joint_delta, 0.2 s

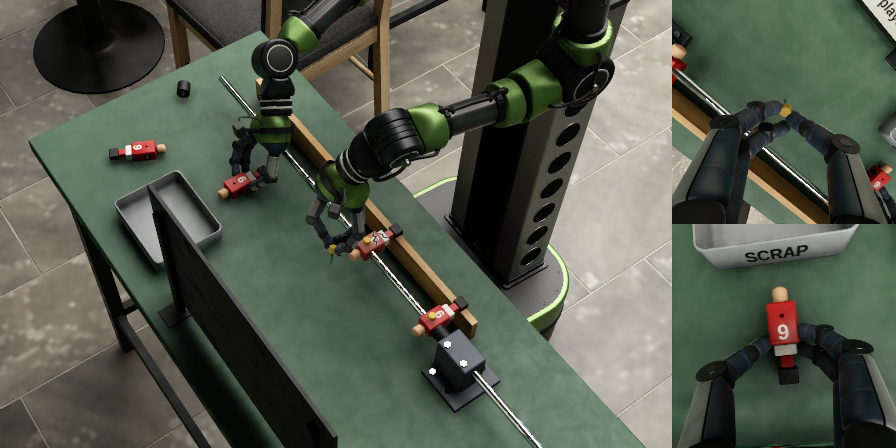R joints -11 -4 80 48 -50 64, 518 -79 23, 51 2 -86, 4 -100 -1, 26, tips 0 -22 145, 12 23 147, -12 20 146. L joints -4 -11 109 19 -58 123, 496 199 136, 26 23 -94, 66 -75 0, 0, tips 0 11 144, 12 -10 146, -12 1 143. Torso joints 821. Base. Camera 997 988 1530, -31 -48 -82, -85 53 1

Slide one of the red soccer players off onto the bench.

R502500497506500495504t500497500i500503500m500503500 Lt500494498i500512494m500500500 B500500500
